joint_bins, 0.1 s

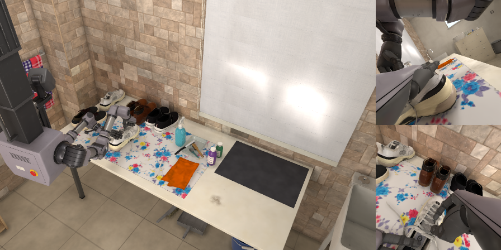R joints 44 -13 73 -6 -90 19, 660 -136 878, -17 25 -95, 97 -15 -21, 3, tips 15 33 124, 22 59 125, 5 44 74, -11 40 66, -27 38 60. L joints 37 -13 60 56 -92 -74, 549 -59 787, -13 -48 -87, -3 88 -48, 31, tips 57 -104 74, 31 -146 93, 5 -153 102, -20 -145 97, -44 -121 86. Torso joints 370. Base. Camera -801 -1124 2333, 73 25 -64, 35 -94 2

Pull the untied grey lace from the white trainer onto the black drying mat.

126 128 126 128 132 128 9 128 128 128 128 128 128 128 128 128 128 128 128 128 128 128 128 128 128 128 128 128 43 129 128 128 128 128 128 128 128 128 128 129 128 128 128 128 128 128 128 128
